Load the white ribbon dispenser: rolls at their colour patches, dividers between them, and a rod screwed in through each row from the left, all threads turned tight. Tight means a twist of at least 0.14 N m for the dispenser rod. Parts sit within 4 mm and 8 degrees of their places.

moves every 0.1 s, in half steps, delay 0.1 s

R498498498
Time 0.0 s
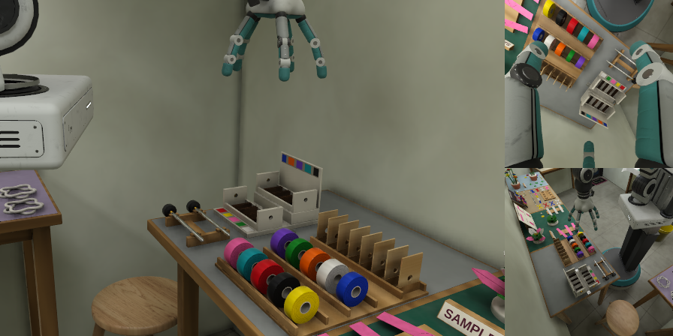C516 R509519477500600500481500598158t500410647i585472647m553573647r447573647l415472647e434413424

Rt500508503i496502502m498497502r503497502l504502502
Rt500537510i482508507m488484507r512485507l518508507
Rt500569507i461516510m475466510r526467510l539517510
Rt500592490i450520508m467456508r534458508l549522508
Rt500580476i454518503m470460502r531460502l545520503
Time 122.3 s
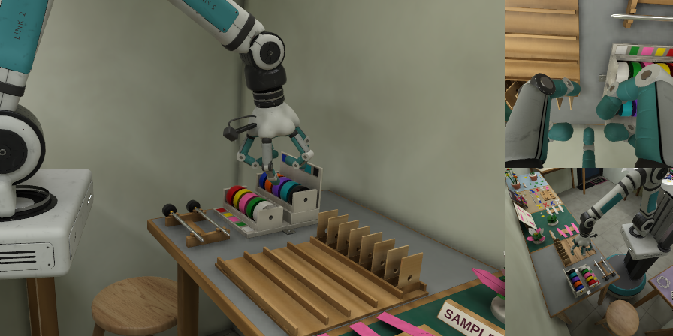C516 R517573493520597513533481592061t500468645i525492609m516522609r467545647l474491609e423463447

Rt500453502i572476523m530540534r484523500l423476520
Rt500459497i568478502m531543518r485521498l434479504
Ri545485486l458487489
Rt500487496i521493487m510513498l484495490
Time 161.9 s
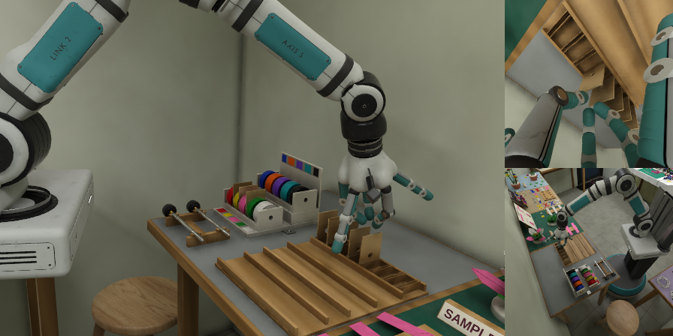C516 R559587468522595523449491586013t500485646i611464631m509512646r492511647l387463629e456479444

hold
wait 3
R498498500
hold
R496498500
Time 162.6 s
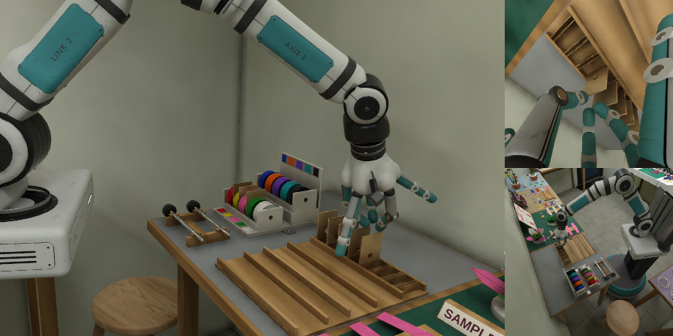C516 R561588467522595523449492586013t500485646i611464631m509512646r492511647l387463629e457479444

hold
hold
hold
R500504498
R500510498
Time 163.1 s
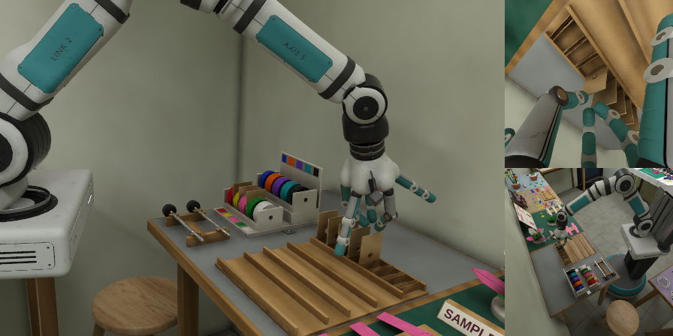C516 R560588467522595523449492586013t500485646i611464631m509512646r492511647l387463629e457479444

R500516498
R498520498
R498518500
R498514500
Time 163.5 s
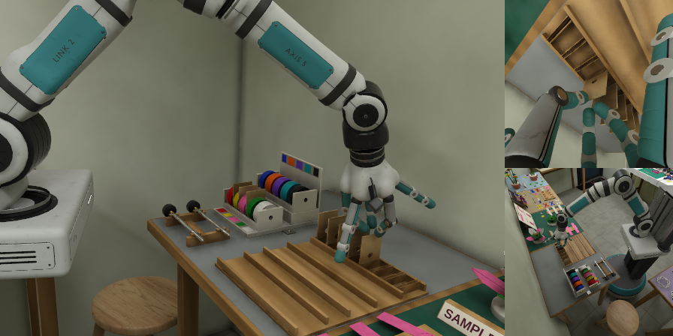C516 R561592467522595523449492586013t500485646i611464631m509512646r492511647l387463629e459480444

hold
hold
hold
R498502498t500503500m498498500r502497500
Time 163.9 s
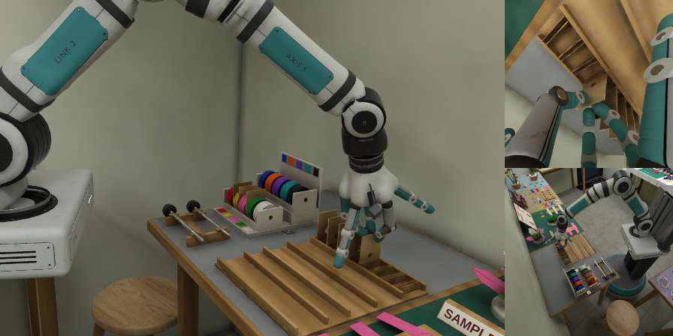C516 R560594467522595523449492586013t500485646i611464631m509512646r492511647l387463629e460481444

R500504498t500504500m497496500r503496500
Rr503496500
R498498498t500504501m497496500r503495500
Rt500504501m496496500r505494502
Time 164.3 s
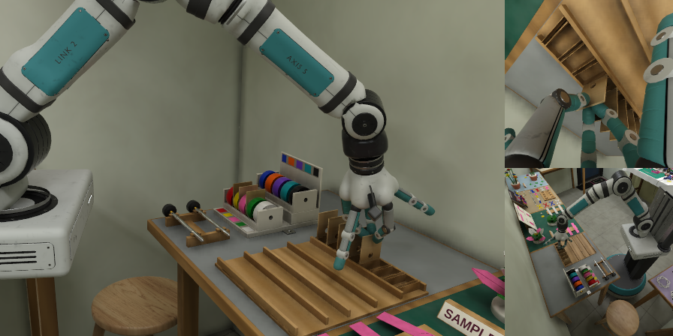C516 R561594467522595523449491586006t500489646i611464631m507509647r493508647l387463629e460482444

Rt500505500m495495501
Rt500502499m495495501r504496498
Rt500504497i501500499m496496496r506494494l501501501
R498488498t500508494i498501502m494494492r507491491l504502504
